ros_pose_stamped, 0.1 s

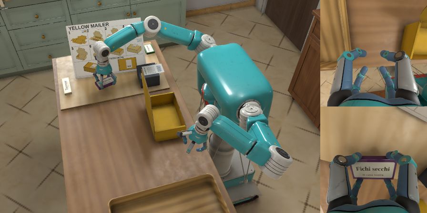R 623 -291 84, 5 0 -100, -86 51 -4, 76, tips 0 -43 123, 45 0 123, 0 46 123, -48 0 123. L 351 315 172, 20 -14 -97, 68 -69 24, 46, tips 0 29 123, 30 0 123, 0 -30 123, -29 0 123. Base. Camera 704 1088 1329, -18 -65 -73, -96 29 -2
right_pose: {position: {x: 0.6227, y: -0.2905, z: 0.0842}, orientation: {x: -0.496, y: 0.868, z: -0.011, w: 0.024}}
right_gripper: {position: 0.0762}
right_thumb: {thumb_x: 0.0000, thumb_y: -0.0433, thumb_z: 0.1230}
right_index: {index_x: 0.0446, index_y: 0.0000, index_z: 0.1230}
right_middle: {middle_x: 0.0000, middle_y: 0.0462, middle_z: 0.1231}
right_ring: {ring_x: -0.0478, ring_y: 0.0000, ring_z: 0.1230}
left_pose: {position: {x: 0.3511, y: 0.3152, z: 0.1715}, orientation: {x: 0.916, y: 0.381, z: 0.068, w: 0.102}}
left_gripper: {position: 0.0455}
left_thumb: {thumb_x: 0.0000, thumb_y: 0.0292, thumb_z: 0.1233}
left_index: {index_x: 0.0300, index_y: 0.0000, index_z: 0.1232}
left_middle: {middle_x: 0.0000, middle_y: -0.0297, middle_z: 0.1228}
left_ring: {ring_x: -0.0295, ring_y: 0.0000, ring_z: 0.1229}
base: {forward: 0.0000, left: 0.0000, turn_left: 0.000}

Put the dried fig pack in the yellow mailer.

right_pose: {position: {x: 0.5780, y: -0.2838, z: 0.1037}, orientation: {x: -0.481, y: 0.876, z: -0.009, w: 0.027}}
right_gripper: {position: 0.0612}
right_thumb: {thumb_x: 0.0000, thumb_y: -0.0335, thumb_z: 0.1215}
right_index: {index_x: 0.0280, index_y: 0.0000, index_z: 0.1202}
right_middle: {middle_x: 0.0000, middle_y: 0.0290, middle_z: 0.1203}
right_ring: {ring_x: -0.0305, ring_y: 0.0000, ring_z: 0.1212}
left_pose: {position: {x: 0.3508, y: 0.3151, z: 0.1717}, orientation: {x: 0.916, y: 0.382, z: 0.069, w: 0.102}}
left_thumb: {thumb_x: 0.0000, thumb_y: 0.0293, thumb_z: 0.1233}
left_index: {index_x: 0.0299, index_y: 0.0000, index_z: 0.1232}
left_middle: {middle_x: 0.0000, middle_y: -0.0301, middle_z: 0.1226}
left_ring: {ring_x: -0.0296, ring_y: 0.0000, ring_z: 0.1229}
